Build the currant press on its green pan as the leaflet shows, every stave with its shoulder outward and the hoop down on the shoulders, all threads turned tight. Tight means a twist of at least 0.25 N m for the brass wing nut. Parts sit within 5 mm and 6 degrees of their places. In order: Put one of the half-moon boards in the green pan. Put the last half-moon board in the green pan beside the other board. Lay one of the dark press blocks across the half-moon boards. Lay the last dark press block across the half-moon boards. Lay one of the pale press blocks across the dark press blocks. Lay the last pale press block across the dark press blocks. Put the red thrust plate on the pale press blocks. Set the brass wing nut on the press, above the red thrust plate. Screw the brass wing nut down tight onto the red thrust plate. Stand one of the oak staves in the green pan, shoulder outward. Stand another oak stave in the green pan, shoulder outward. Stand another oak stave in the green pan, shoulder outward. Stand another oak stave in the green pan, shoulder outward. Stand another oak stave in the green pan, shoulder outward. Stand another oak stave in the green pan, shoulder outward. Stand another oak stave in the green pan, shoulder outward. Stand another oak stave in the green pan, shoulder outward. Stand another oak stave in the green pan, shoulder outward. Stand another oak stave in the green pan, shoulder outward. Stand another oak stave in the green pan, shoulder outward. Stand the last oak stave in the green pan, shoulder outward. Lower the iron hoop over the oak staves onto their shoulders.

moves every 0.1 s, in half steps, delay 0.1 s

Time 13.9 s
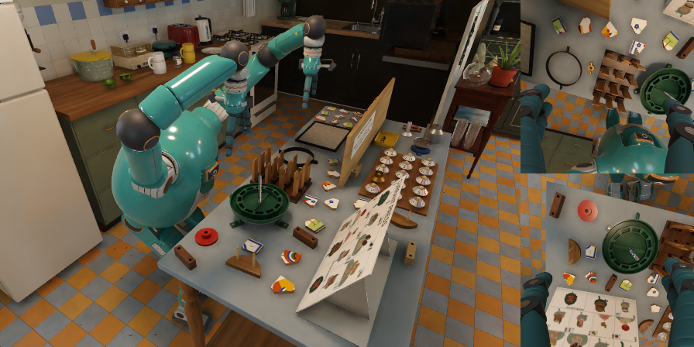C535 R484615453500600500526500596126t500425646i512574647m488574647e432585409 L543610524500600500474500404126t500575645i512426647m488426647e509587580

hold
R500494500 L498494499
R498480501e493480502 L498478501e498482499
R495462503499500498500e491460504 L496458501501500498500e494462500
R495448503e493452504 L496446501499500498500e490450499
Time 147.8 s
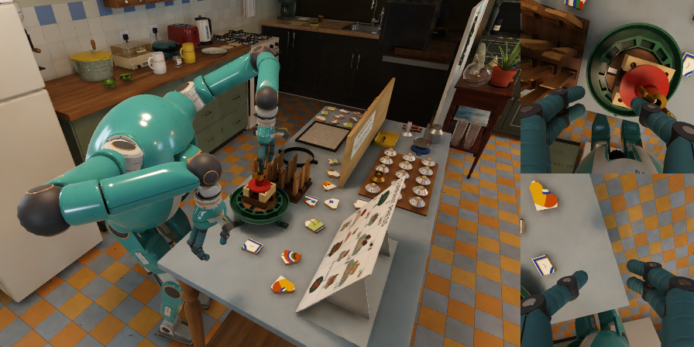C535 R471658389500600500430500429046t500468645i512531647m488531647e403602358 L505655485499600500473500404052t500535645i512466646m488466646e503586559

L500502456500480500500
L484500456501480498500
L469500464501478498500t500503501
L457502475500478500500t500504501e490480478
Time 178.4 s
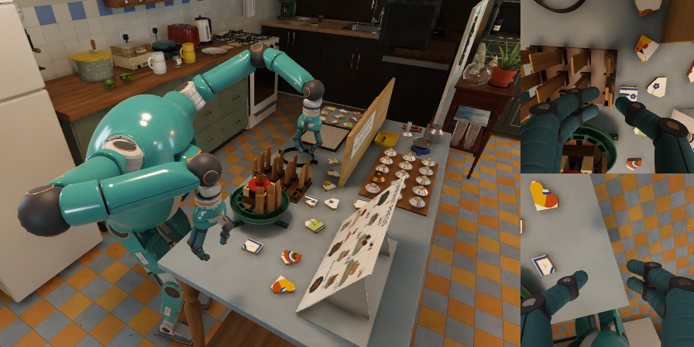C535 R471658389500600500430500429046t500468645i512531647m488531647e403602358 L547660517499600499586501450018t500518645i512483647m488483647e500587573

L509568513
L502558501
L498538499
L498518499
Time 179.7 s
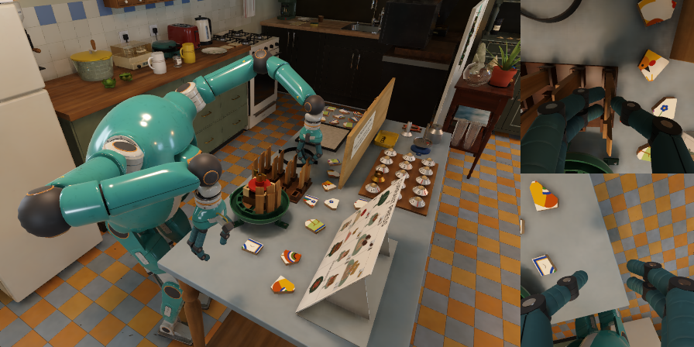C535 R471658389500600500430500429046t500468645i512531647m488531647e403602358 L549674520499600500586500450004t500511645i512491647m488489647e502592573

L499488502t500501500i500501499m500503500
L500476500t500491496i500508496m500507497
L501456498t500481490i500515492m500514493
L498440491500498500500t500475485i500519490m500518490
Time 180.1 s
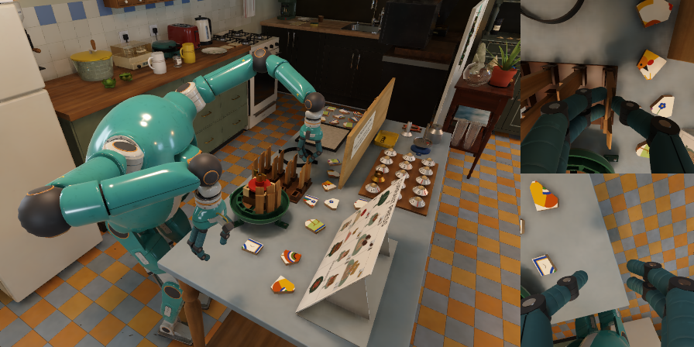C535 R471658389500600500430500429046t500468645i512531647m488531647e403602358 L549671520499600500586501450002t500511645i512493647m488492647e501591574

L495438465500492500500t500476486
L491448437499486502500i500519490m500518491
L487452415501480502500t500477487i500520490e504476435
L482450401501476502500e500470419
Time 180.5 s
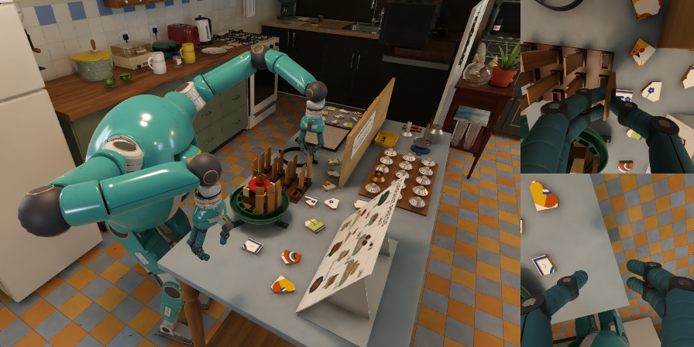C535 R471658389500600500430500429046t500468645i512531647m488531647e403602358 L547657508498600500591501459000t500509644i512493646m488492646e501585565

L471452396499474502500
L458462399499472504500
L440474406499472504500
L425486414501472504500
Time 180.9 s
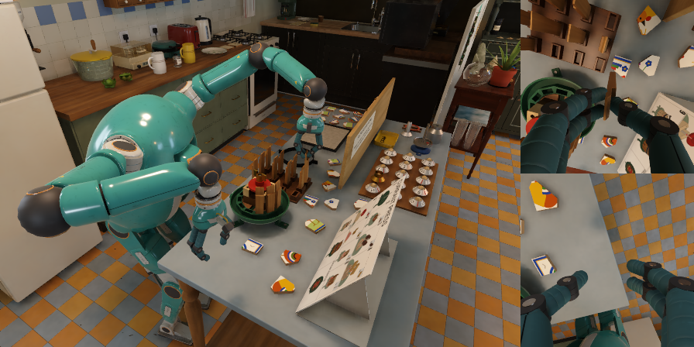C535 R471658389500600500430500429046t500468645i512531647m488531647e403602358 L540649489496600499597503475000t500509644i512493646m488492646e500581552

L415496426501472502500
L416506438501474502500
L432516456499480502500
L452522470499486502500e490490478
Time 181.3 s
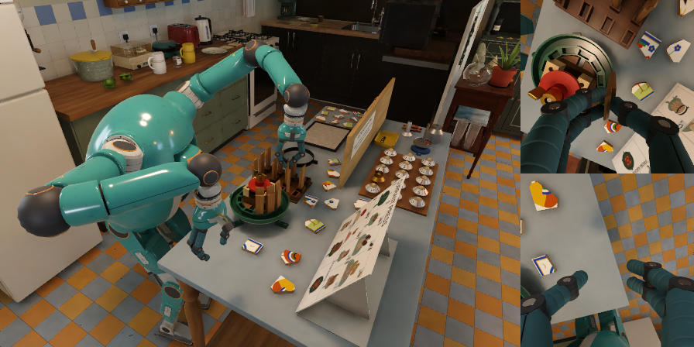C535 R471658389500600500430500429046t500468645i512531647m488531647e403602358 L522649474495600500600505495000t500509644i512493646m488492646e497576542

L477526485
L493524496
L500514500
hold
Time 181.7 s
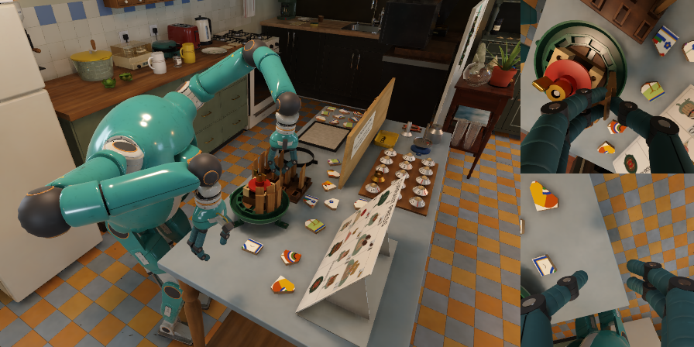C535 R471657389500600500430500429046t500468645i512531647m488531647e403602358 L517654471494600499600506499000t500509644i512493646m488492646e496575539

hold
hold
L501506498499496502500
L499514498501494502500
L498516499
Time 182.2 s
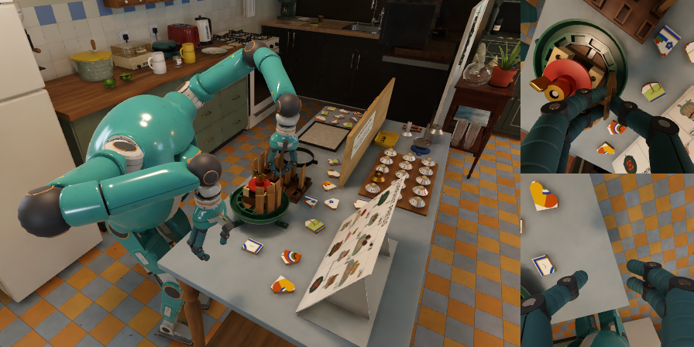C535 R471658389500600500430500429046t500468645i512531647m488531647e403602358 L517655471493600499600507501000t500509644i512493646m488492646e497576539

L500516500
L500516500
L500518500
L500518500
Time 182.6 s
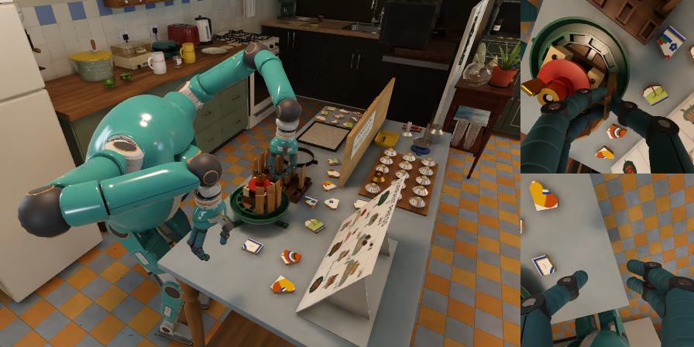C535 R471658389500600500430500429046t500468645i512531647m488531647e403602358 L517659471493600500600507502000t500509644i512493646m488492646e498578538

L500518500
L500512500500498500500
hold
hold
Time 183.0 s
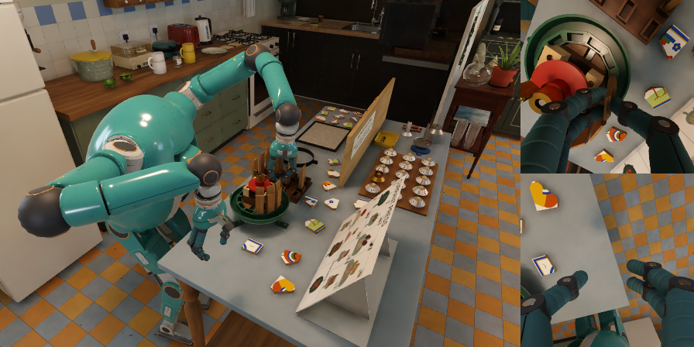C535 R471658389500600500430500429046t500468645i512531647m488531647e403602358 L517662471493600500600507503000t500509644i512493646m488492646e498579538

Lt500483491i500515493m500514493
L502500501t500494497i500505498m500505498
Lt500501500i500499500m500499500
L500500500t500502500i500498500m500498500
Lt500503500i500497500m500497500
L500498500t500504500i500496500m500496500
L500490500t500507500i500492500m500493500
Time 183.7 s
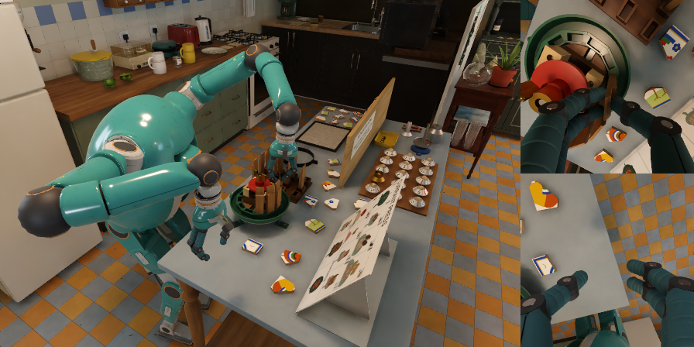C535 R471658389500600500430500429046t500468645i512531647m488531647e403602358 L517662471493600500600507503005t500512645i512490647m488490646e498579538

L500478500t500505501
L500460500
L503446503500502500500
L512454518500508500500
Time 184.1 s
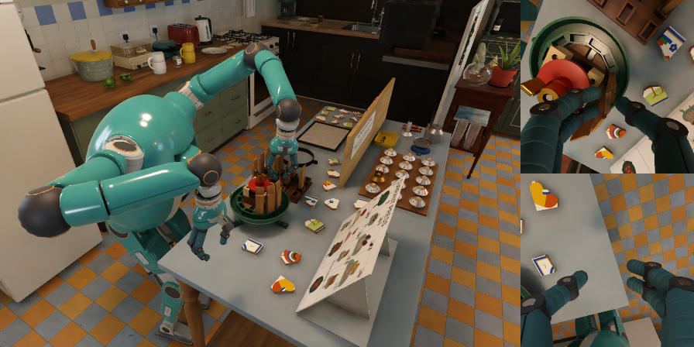C535 R471658389500600500430500429046t500468645i512531647m488531647e403602358 L517657471493600500600507503018t500518645i512483647m488483646e497577539

L525474536501516498500
L542498558499524498500
L552516573497532497500e512512560
L559526585499536496500
